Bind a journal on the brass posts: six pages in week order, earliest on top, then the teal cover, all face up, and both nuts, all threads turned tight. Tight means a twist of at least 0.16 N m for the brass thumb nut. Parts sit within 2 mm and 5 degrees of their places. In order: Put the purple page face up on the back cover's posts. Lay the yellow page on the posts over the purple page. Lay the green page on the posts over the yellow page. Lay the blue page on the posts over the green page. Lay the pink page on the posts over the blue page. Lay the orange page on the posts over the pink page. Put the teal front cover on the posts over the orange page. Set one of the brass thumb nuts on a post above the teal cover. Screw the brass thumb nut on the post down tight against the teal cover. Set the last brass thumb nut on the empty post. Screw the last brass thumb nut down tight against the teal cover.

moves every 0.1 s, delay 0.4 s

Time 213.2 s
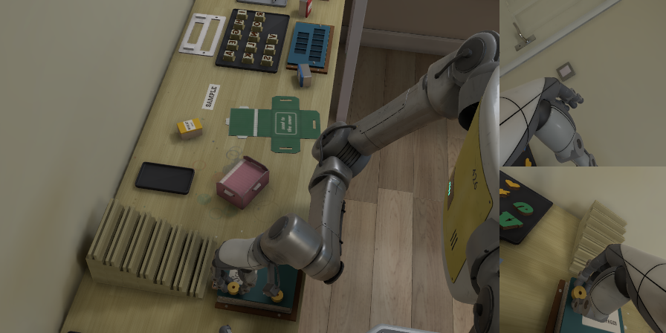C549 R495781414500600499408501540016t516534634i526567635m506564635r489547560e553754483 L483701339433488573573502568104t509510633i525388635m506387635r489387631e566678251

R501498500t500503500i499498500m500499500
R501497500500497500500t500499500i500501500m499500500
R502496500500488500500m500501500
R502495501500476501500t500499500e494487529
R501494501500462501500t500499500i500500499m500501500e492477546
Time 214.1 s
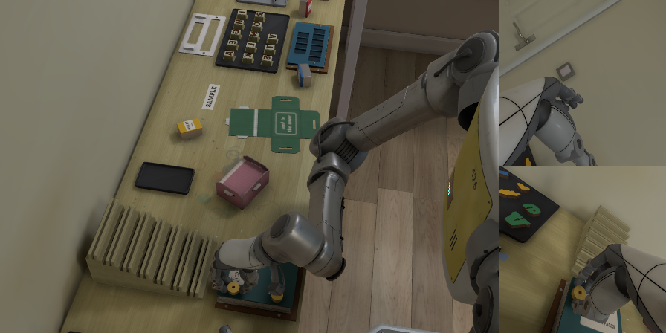C549 R495781414499600500404499527019t516533634i526569636m506567636r489547560e551752487 L483701339433488573574502568104t509510633i525388635m506387635r489387631e567678251

R501498501499446499500r500497506e477440532
R501499501499445499500t500499500i499500500m501501500r501497507
R500498502498447499500r501498507
R499497503498452499500
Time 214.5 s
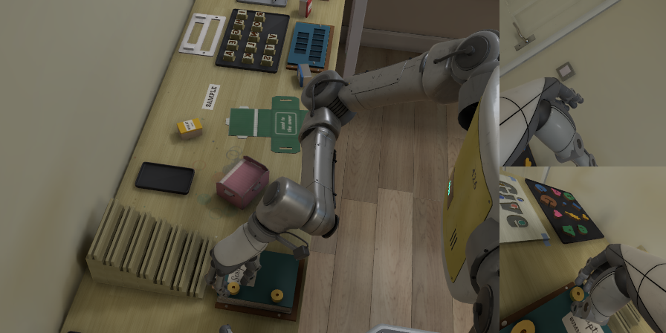C549 R495779414499600501411500455026t515529634i526572635m506571635r489547560e547736509 L483701339433488573574502568104t509510633i525388635m506387635r489387631e567678251

R498498503499457500500r500500503e463439477
R498498502500458500500
R500498500500456499500
R501497499500452499500r500500501
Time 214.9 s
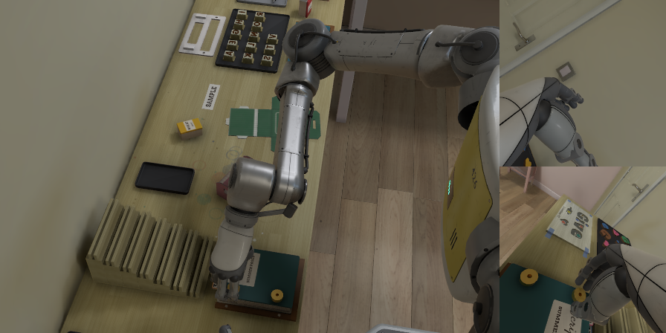C549 R495779414499600501470501405027t515529634i526572635m507572635r489544568e534709517 L483701339433488573573502568104t509510633i525388635m506387635r489387631e567677251

R502498499500449499500
R501498499500446499500
R501498498501446499500e481504446
R501499499502445500500
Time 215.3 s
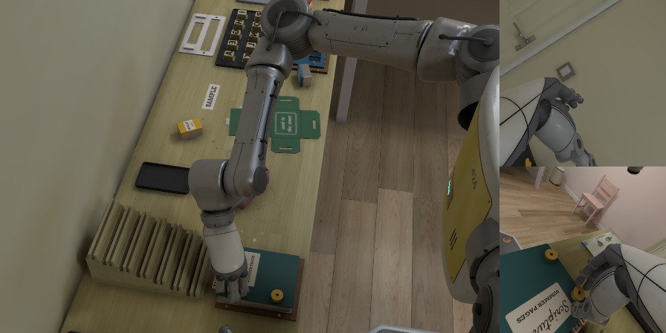C549 R494779415498600500524501403028t515529634i525572635m507572635r490544571e522692507 L483701339433488573573502568104t509510633i525388635m506387635r489387631e567677251

R502499499502445500500e487498447
R502499500501445500500
R501499500501446500500e493495457
R501500500502446501500
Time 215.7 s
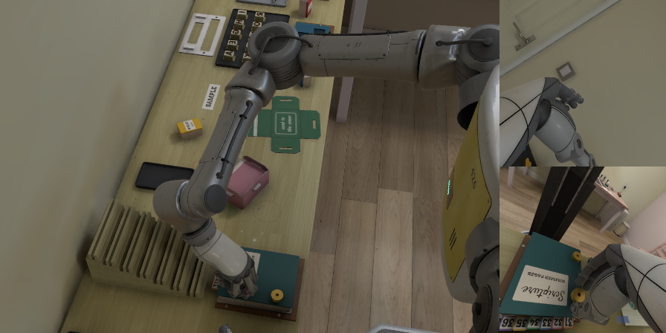C549 R494779414499600499589500454028t515529634i525572635m507572635r490544571e515696490 L483701339433488573573502568104t509510633i525388635m506387635r489387631e567677251

R501500500502446501500e496491469
R502502500502446501500
R502502500501449501500
R502503500501454501500e498490489
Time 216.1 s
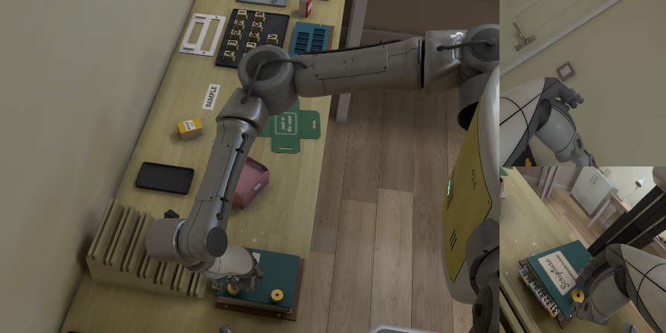C549 R494779414500600498595501531028t515529634i525572635m507572635r490544571e511695472 L483701339433488573573502568104t509510633i525388635m506387635r489387631e567678251

R502503501501462501500
R502502501501473500500
R502501500500486500500
hold
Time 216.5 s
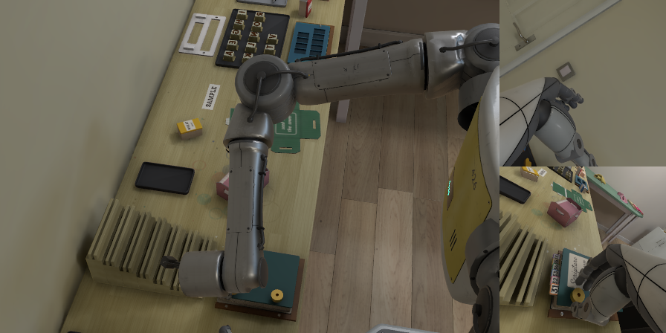C549 R494780413500600499547501589028t515529634i525572635m507572635r490544571e510692463 L483701339433488573573502568104t509510633i525388635m506387635r489387631e567678251

hold
R500499501500501500500
R500500501500502500500t500503500i500497500m500496500
R501500501500503500500t501504500i500496500
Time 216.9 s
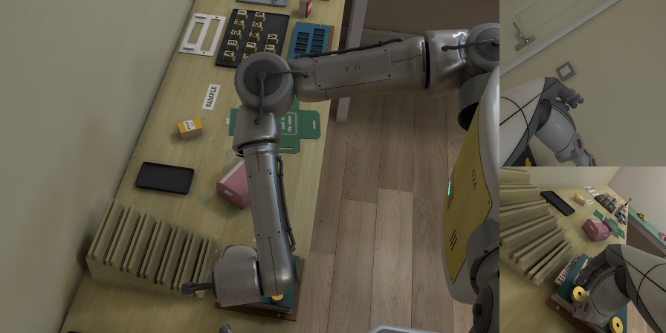C549 R495781413500600500507500600028t515529634i525572635m507572635r490544571e510689461 L483701339433488573574502568104t509510633i525388635m506387635r489387631e567678251

R501500501500504500500i500496500m500496500
R501499501500505500500t501503500i500496500m500496500
R501499501500507500500t500502500i500499500m500499500
R501499501500514500500t501514496i499494498m499494497r500500498
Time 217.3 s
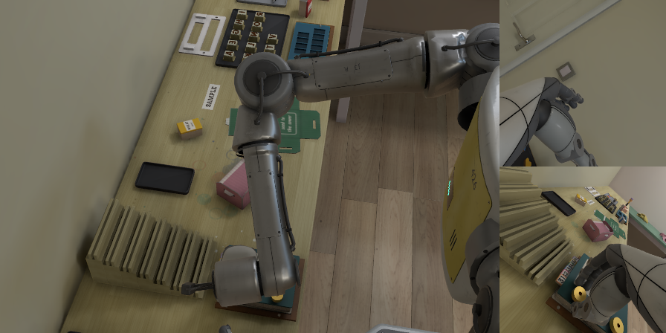C549 R494781413500600500508500600027t515529634i525572635m507572635r490544571e510689461 L483701339433488573573502568104t509510633i525388635m506387635r489387631e567678251

R501499501500524500500t503526491i498489496m499489495r500500497
R500499501500537500500t503531487i498485494m499487493r500500497
R500499501500547500500t503529488r500500497
R501499501500552500500t503529488i497483494m500486494r500500497e503511511
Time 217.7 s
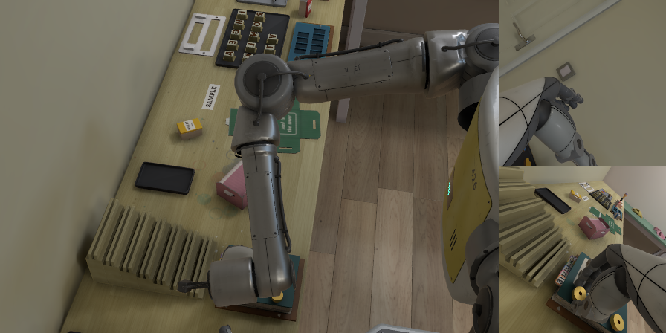C549 R494781414500600500515500599020t515532634i525568635m507567635r490544571e510690461 L483701339433488573573502568104t509510633i525388635m506387635r489387631e567678251

R501499502500553500500t503529488r500500497
R501498502500554500500t503529488r500500497
R501499502499554500500t502528489i498484495m499487495r500501497e505507532
R501499502499553500500t502526490i498486495m499489495r500501497
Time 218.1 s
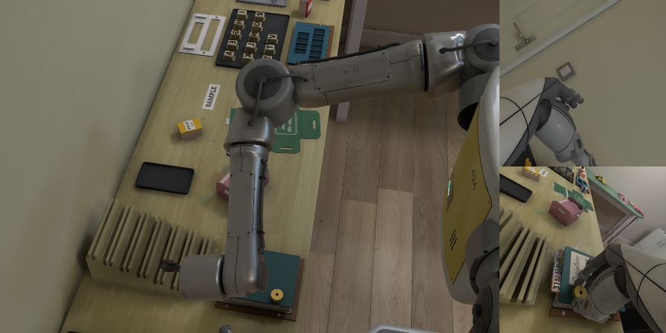C549 R494781413500600500561500579014t516536633i526567635m506565634r490544568e511694463 L483701339433488573573502568104t509510633i525388635m506387635r489387631e567678251

R501499502499553500500t501523492i498487496m499490496r500501497e509504543
R501499502499554500500t501520493i498490497m499492497
R502499502499554500500t501518494m499493497r499501498e515500549
R502499502499553501500t500516495i498491497
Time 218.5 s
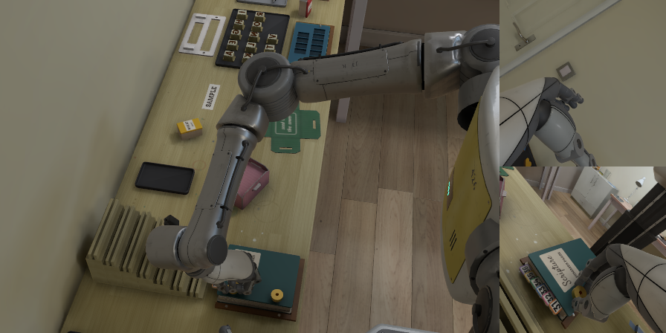C549 R494781414500600501599500513015t516535634i525567635m507565634r490544564e512698473 L483701339433488573574502568104t509510633i525388635m506387635r489387631e567677251

R502499502499553501500t500515495i498492497m500494497r500502499
R502499502499549501500t500515495m500494498e516490538
R502499502499545501500t500517495i498490497r500501500
R503499501499543500500t501521493i498487496m500490496e522514530
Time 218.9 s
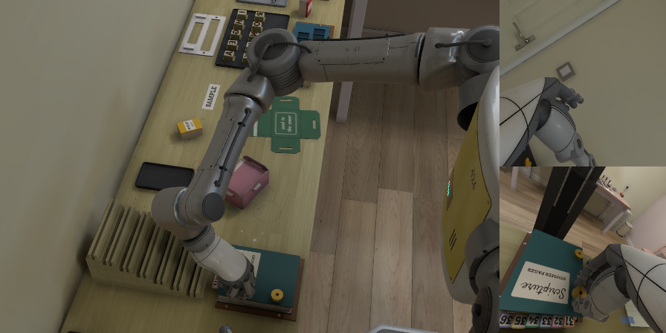C549 R494781414500600501579501439015t516535634i526567635m506565635r489545561e517698493 L483701339433488573574502568104t509510633i525388635m506387635r489387631e567677251

R504499501498542500500t501523491i498486495m500489495e532542529
R504499500498543501500t501524491i497485495m500488495e538559522
R504499500499547502500t501522492i497487496m500489496e541569509
R503499500500551502500t501521493m500490496
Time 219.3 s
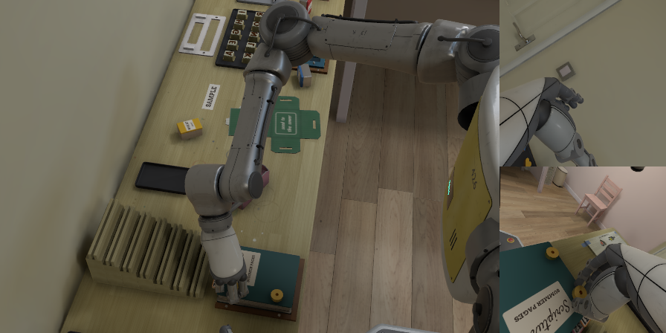C549 R494781414500600502519502402015t516535633i526567635m506566635r489547560e523694508 L483701339433488573574502568104t509510633i525388635m506387635r489387631e567677251

R503499499500553502500t500520493i498487496
R502499499500554502500t500518494i498488496m500492497
R502499499500554501500t500515495i498490497m500493497
R502499499500553501500t499514496i498492497m500494498e512543450
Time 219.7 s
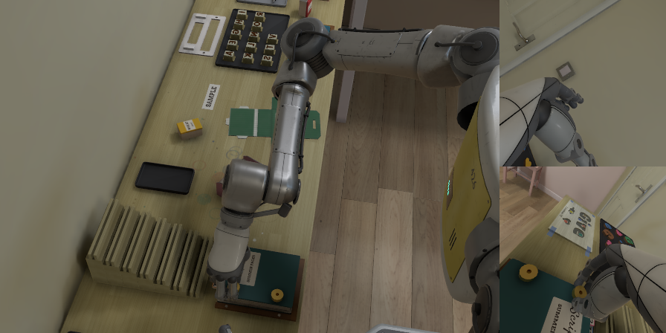C549 R494781414501600501456501410015t516535634i526567635m506565635r489547560e537716517 L483701340433488573574502568104t509510633i525388635m506387635r489387631e567677251

R501498499501548501500t499512496
R502498499501543501500t499512496m500495498
R502498499501536501500t499512496
R502498499501528501500t499515496m500494498e501512464
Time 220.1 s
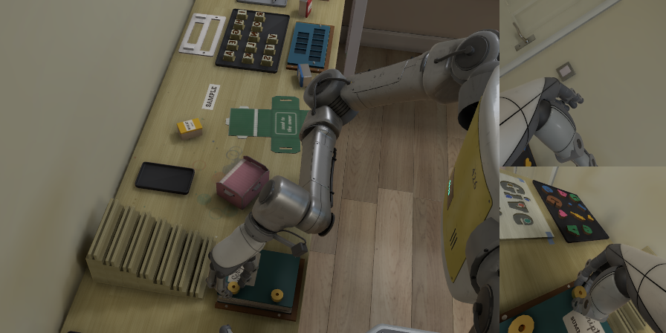C549 R495782414501600499405501467015t516535634i526567636m507565635r489547560e550742505 L483701339433488573574502568104t509510633i525388635m506387635r489387631e567677251

R502498500501516500500t499517495i498491497m500493497
R501498500501506500500t500519494i498489497m500492497
Rt499518494i498489497
Rt499516495i498491497m500493497
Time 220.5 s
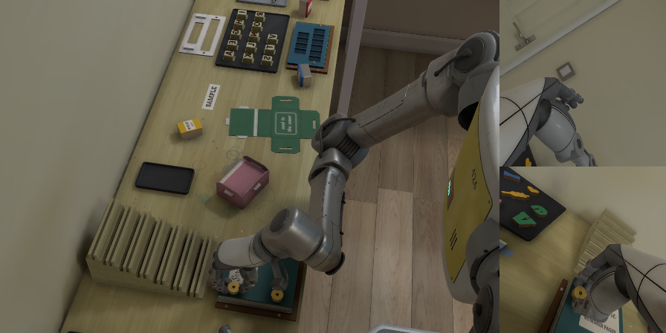C549 R495782414500600499405500530013t516535633i526566635m507564635r489547560e554754486 L483701339433488573573502568104t509510633i525388635m506387635r489387631e566678251

Rt499511497i499493498m500495498
Rt500504499i499498499m500498499
R501497500500498500500t500501500i499500500m500500499
R501496501500489500500t500500499i500501500m500501500
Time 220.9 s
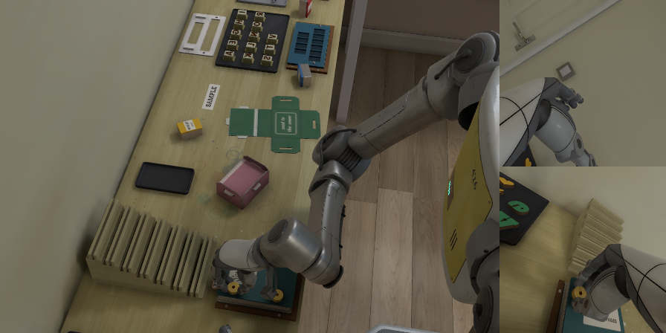C549 R495781414500600500410500544014t516535634i526566635m507565635r489547560e553755480 L483701339433488573573502568104t509510633i525388635m506387635r489387631e566678251

R501495501500477501500
R501495502500463501500t500500499i500501500m500501500e493479545
R501494502500452500500t500498500i499502500m500503500e490468556
R502495502500447500500t499495500i499505499m500506499r500499503e489461558
R502495501499446500500r500497506e488455553
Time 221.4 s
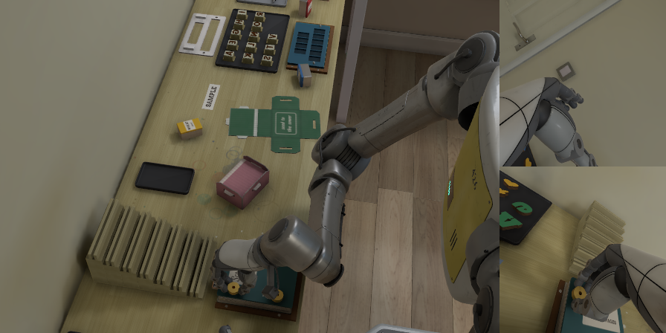C549 R495781414500600500409500541018t516533634i526568636m507566635r489547560e553754482 L483701339433488573573502568104t509510633i525388635m506387635r489387631e567678251

R501496501499445499500t500497501i500502500m500503500r500497507
R501497502499445499500r500498507
R500499502498446499500r500499505
R500499502498447499500
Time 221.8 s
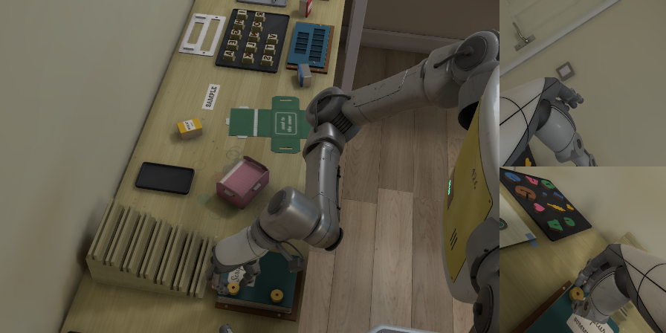C549 R495779414499600501403500475023t515531634i525570636m507570635r489547561e549743503 L483701340433488573574502568104t509510633i525388635m506387635r489387631e567678251

R499498502499451499500
R498497502499455499500r500500501e461437479
R498497502500456499500
R500497500500454499500
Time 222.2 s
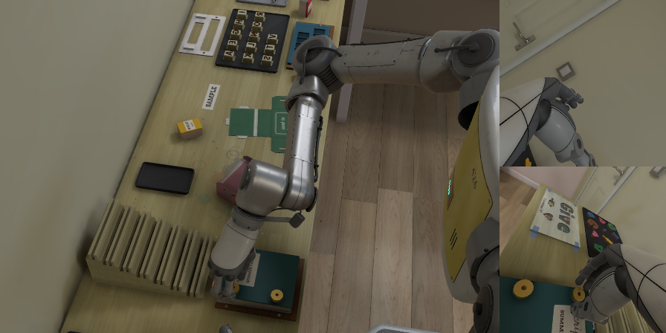C549 R495779414499600502451501413029t515528635i525573636m507573635r489543569e539719517 L483701339433488573573502568104t509510633i525388635m506387635r489387631e567677251

R501497499499450499500
R502498499499447499500
R502498499500446499500
R502498499501446499500e480501445
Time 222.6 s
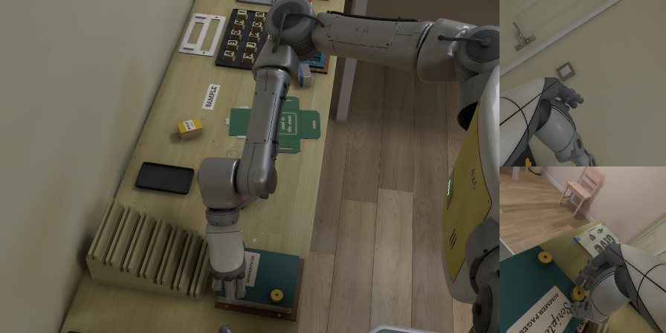C549 R494779415499600501517501401028t515528635i525573636m507573635r489543571e524695511 L483701339433488573573502568104t509510633i525388635m506387635r489387631e567677251

R501499499502446499500
R501499499502445500500
R502498499501445500500e490495452
R502498500501446500500
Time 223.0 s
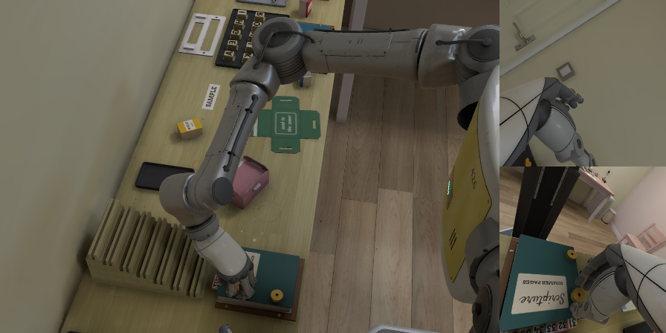C549 R494779414499600499579500439028t515528635i525573636m507573635r489543571e518698495 L483701339433488573573502568104t509510633i525388635m506387635r489387631e567677251

R501499500501446501500e495494465
R502501500501445501500
R502503500502447501500e497491476
R502503500502449501500
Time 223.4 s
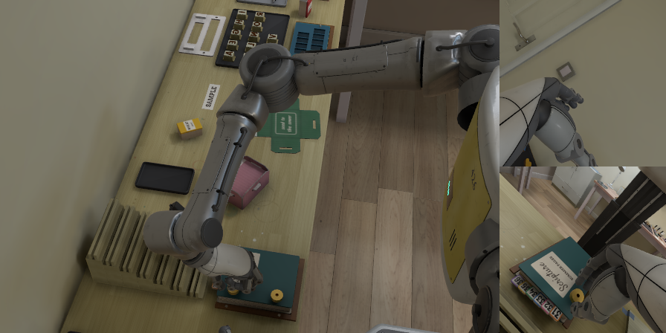C549 R494779414500600499599500514028t515528635i525573636m507573635r489543571e512696475 L483701339433488573573502568104t509510633i525388635m506387635r489387631e567678251

R502503500501454500500
R502503501500463500500
R502502501500474501500
R501500501500488501500
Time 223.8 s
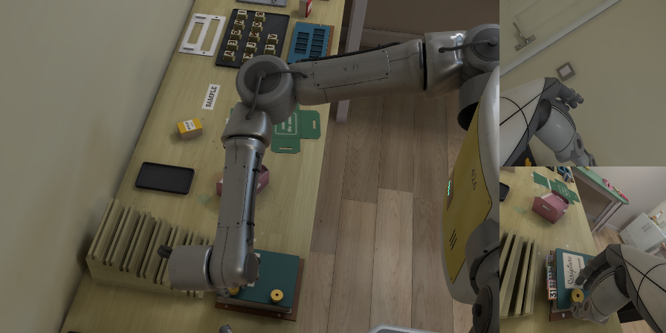C549 R494779414500600499560501580028t515528635i525573636m507573635r489543571e510693464 L483701339433488573573502568104t509510633i525388635m506387635r489387631e567678251

hold
R501500501500500500500
hold
hold
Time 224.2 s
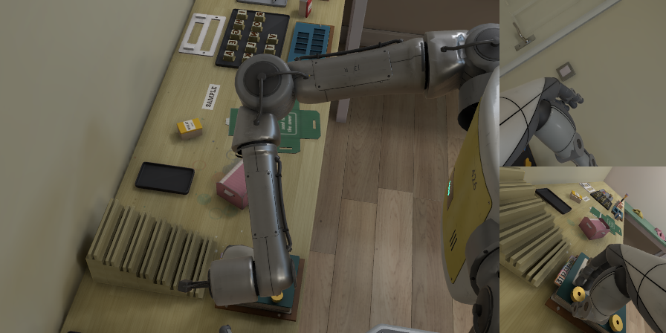C549 R494781414500600500513500599028t515528635i525573636m507573635r489543571e510690462 L483701339433488573574502568104t509510633i525388635m506387635r489387631e567678251

R501499501500501500500t501504500i500497500m500497500
R501500501500502500500t501506500i500495500m500495500
R501500500500503500500t501506500i500494500m500495500
R501500500500504500500t500502500i500499500m500499500
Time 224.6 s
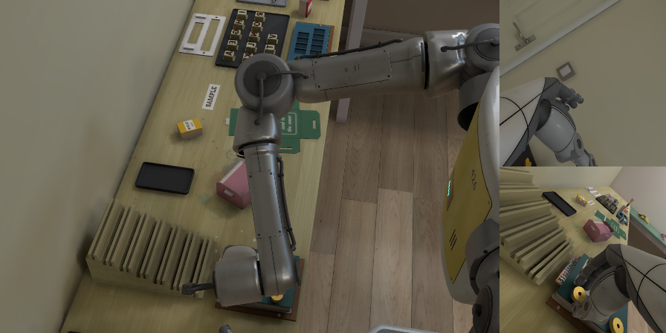C549 R494781414500600500506500600028t515528635i525573636m507573635r489543571e510690462 L483701339433488573573502568104t509510633i525388635m506387635r489387631e567678251

R501500501500505501500t501510497i499496498m500497498r500500499
R501499501500507501500t502521492i499491496m500492496r500500497
R501499501500514500500t503528489i498487495m499489495
R501499501500524500500t502524491r500500497
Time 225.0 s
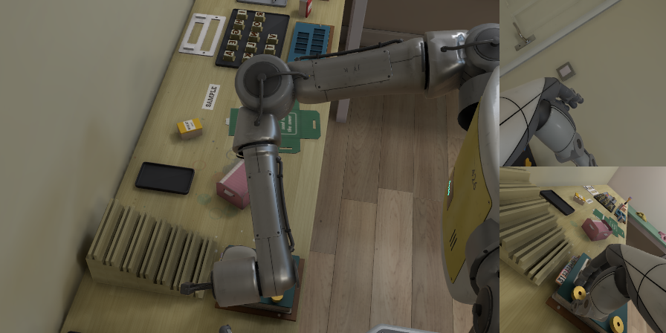C549 R494781413500600500510500600020t515532635i526568636m507568635r489543571e510691462 L483701339433488573573502568104t509510633i525388635m506387635r489387631e567678251

R501499501500537500500t501519493i498489497m500492497r500500497e502509500
R501499502500547500500t502523491i498487496m500491496r500500497
R501499502500552500500t502526489i498486495m500490495r500501497
R501499502499553500500t503529488i497484495m499489495r500501497e503510518
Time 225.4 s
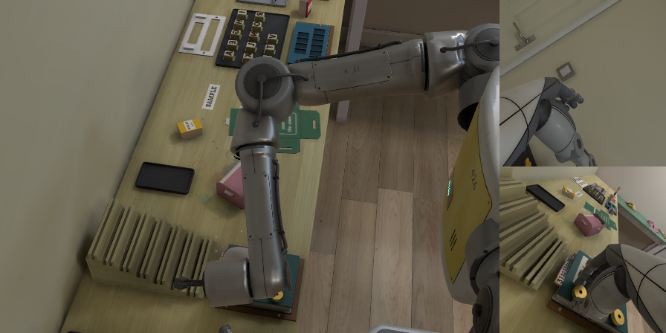C549 R494781413500600500526500597015t516536633i526568635m506566634r489543569e510692462 L483701339433488573573502568104t509510633i525388635m506387635r489387631e567678251

R501499502499553500500t502527489i497486495m500490496r500501497
R501498502499554500500t502527489r500501497e505507531
R502499502499554500500t502526490m500491496
R502499502499554500500t501525490i498487495r500501498e510505544
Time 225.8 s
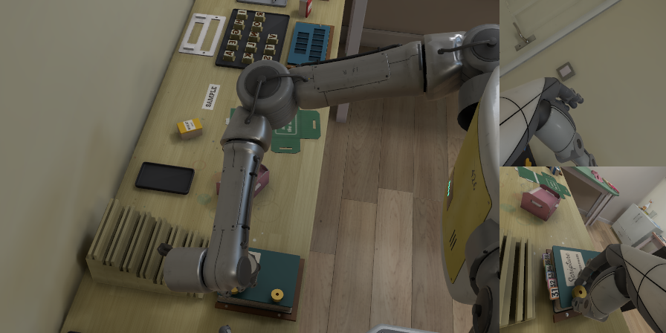C549 R494782413499600501581500558015t516536634i526567635m506566634r489544565e511697465 L483701339433488573573502568104t509510633i525388635m506387635r489387631e567678251

R502499502499554500500t501523491i499488496m500492496r500501499
R502499502499553500500t501522491i499489496m500493497r500502499e516502549
R502498502498553500500t501522492
R502499502499553501500t501521492e519495546
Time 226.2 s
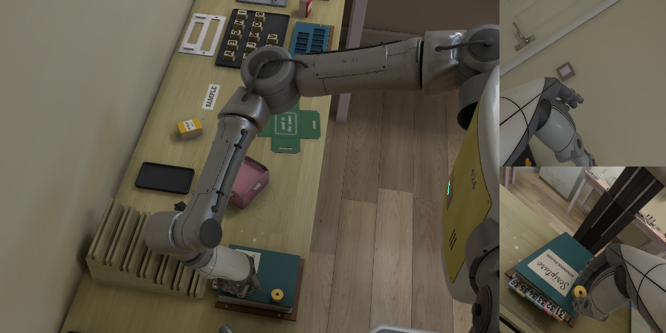C549 R494782414499600501599501484015t516535634i525567635m506566634r489545561e513699478 L483701339433488573574502568104t509510633i525388635m506387635r489387631e567677251

R502499502499551501500t501522491
R503499502499548501500t501525491i497486496m500489496e518498533
R504499501498546501500t501526490i497485495m500488495e527522532
R504499500498546501500t501527490i497484495e536547527
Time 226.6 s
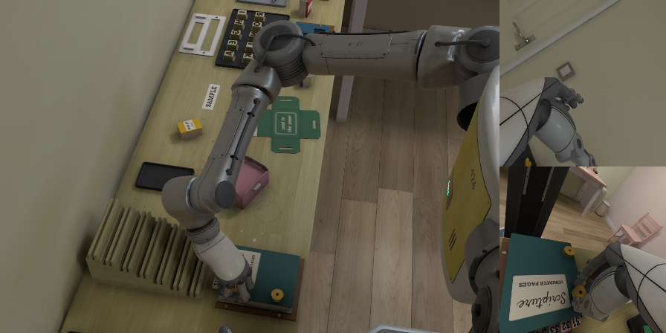C549 R494782414500600501558501419015t516536633i526567635m506566634r489547560e519700498 L483701339433488573574502568104t509510633i525388635m506387635r489387631e567677251

R504499500499547501500t501526490i497485495m500489495e541563516
R504499499499551502500t501524491i497487496m500490496
R503498499499553502500t500519493i498488496m500492497
R503498499500554502500t499514496i498491497m499495498r500500499
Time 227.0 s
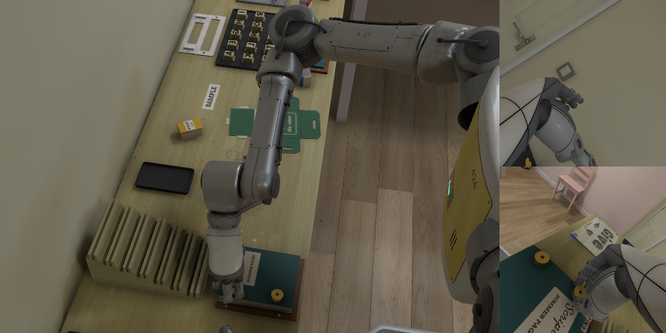C549 R494782414501600501492501400015t516536634i526567635m507566634r489547560e528701513 L483701339433488573574502568104t509510633i525388635m506387635r489387631e567677251

R502498498500554502500t499513496
R502499498500554501500t499513496e515547452
R502498499501551501500t499515495
R501498500501546501500t500517494i498490497m500493497r500500501
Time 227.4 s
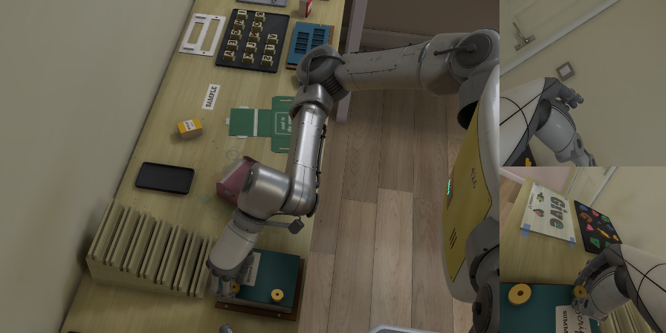C549 R494782415501600500434501425015t516536634i526568635m507566634r489547560e545728515 L483701340433488573574502568104t509510633i525388635m506387635r489387631e567677251

R501498499501540501500t500519494i498489497
R502498499501533501500t500520493i498489496m500492497e500513458
R502498499502524501500t500519493e494504473
Rt499518494
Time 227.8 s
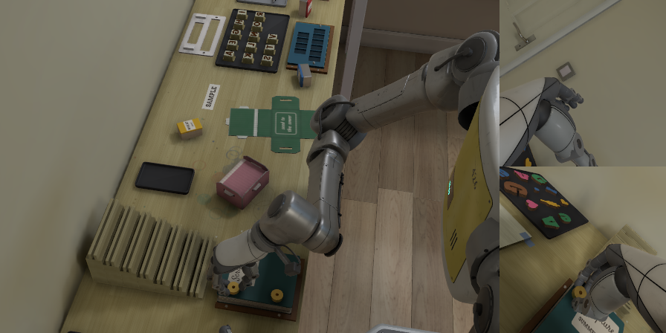C549 R495782414501600499400501501016t516535634i526567635m506566634r489547559e553749497 L483701339433488573573502568104t509510633i525388635m506387635r489387631e567677251

R501498500501503500500t499518494i498489497m500493497
Rt498513496i499492498m501495498
Rt498512496m501496498
Rt498512496
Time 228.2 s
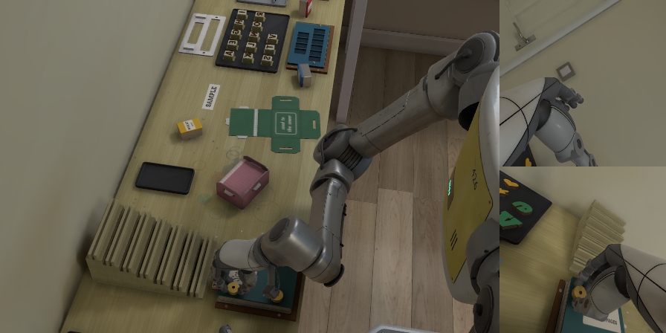C549 R495782414500600500410500543015t516535634i526567635m506566634r489547560e554755481 L483701339433488573573502568104t509510633i525388635m506387635r489387631e566678251

Rt498512496
Rt498512497i498493498
R501498501t498512496
Rt498513496
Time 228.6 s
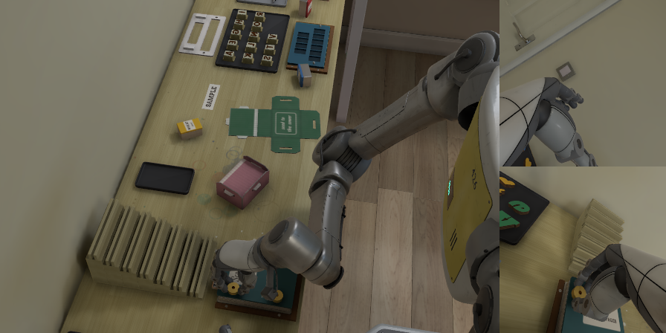C549 R495782414500600500410500543016t516535634i526567635m507566635r489547560e553755480 L483701339433488573573502568104t509510633i525388635m506387635r489387631e567678251

Rt498513496
Rt498513496
Rt499510497i499494498m500496498
R501498500t499504499i500498499m500499499
R501497500500499500500t500499500i500501500m500501500
R501495501500490500500
R501494501500479500500t500499500i500501500m500501500
R501495501500465500500t500499500i500501500m500501500e492479543
R501495502499453500500t500498500i500503500m500502500e490469556
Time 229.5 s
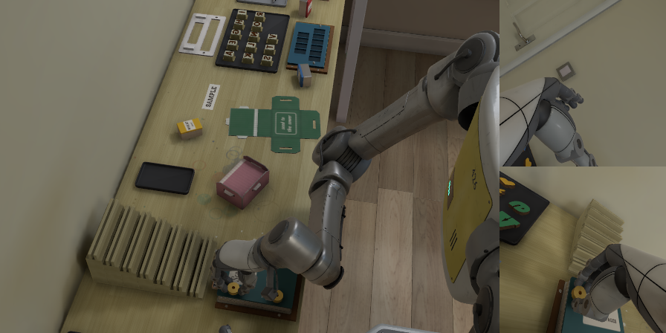C549 R495781414500600500410500543017t516534634i526568635m507567634r489547560e553755480 L483701339433488573573502568104t509510633i525388635m506387635r489387631e567678251

R501495502499447500500t499496500m500503500r500499502e490462559
R501496502499446500500r500498505e489456554
R501497502499445500500m500502500r500499506
R501498502499446499500m500501500r500499506
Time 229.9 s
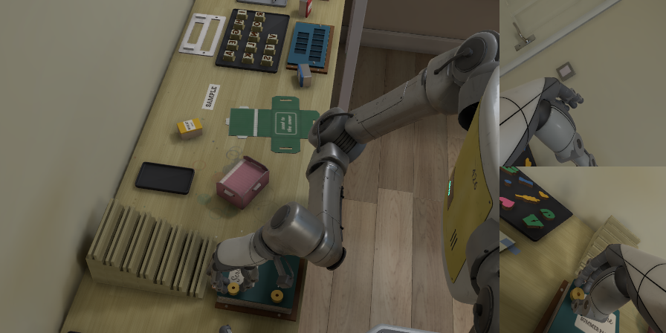C549 R495780413500600501400500506020t516532634i526569635m507569635r489547560e551751490 L483701339433488573574502568104t509510633i525388635m506387635r489387631e566678251

R501499501499446499500r500499505
R501498501499446499500m500501500r500498504
R499498502499450499500r500499503
R498498503499454498500e461437480
